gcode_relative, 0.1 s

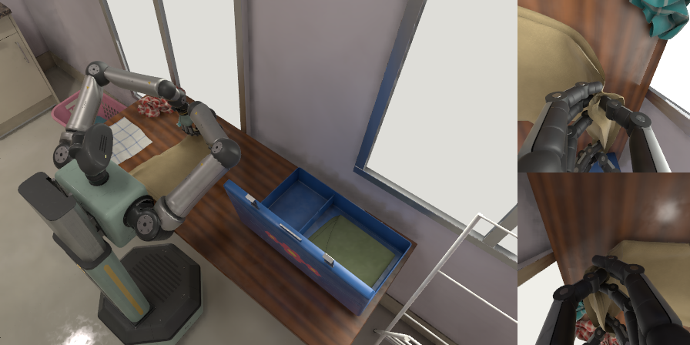R 568 -63 131, 25 6 -97, -97 -1 -25, 0, tips 0 -4 142, 23 -7 143, 0 14 147, -23 -6 144. L 574 78 132, 26 -8 -96, 97 0 26, 3, tips 0 1 142, 23 -11 144, 0 -20 147, -23 -6 146. Base. Camera -211 -920 1452, 47 37 -80, 62 -78 0

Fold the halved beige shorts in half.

T1 G91 G1 X-1.0 Y-0.1 Z1.0 A-0.1 B-0.3 C0.0 S0.0
T2 G91 G1 X-1.0 Y-0.3 Z0.9 A0.0 B0.0 C0.0 S0.0
